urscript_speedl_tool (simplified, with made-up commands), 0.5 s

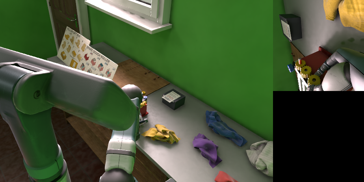R 24 917 1055, -15 -33 93, 37 85 36, 13, tips 16 27 125, 15 65 126, 7 44 67. Base. Camera 1890, 1 59 80, 100 -2 0

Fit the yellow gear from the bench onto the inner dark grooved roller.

speedl(in_tool([0.000, 0.000, 0.000, 0.00, 0.00, 0.00]), a=5)
rq_move(212)
set_thumb([0.000, -0.019, 0.002])
set_index([0.000, 0.019, 0.002])
set_middle([0.000, 0.000, 0.000])
set_base([0.000, 0.000, 0.000])
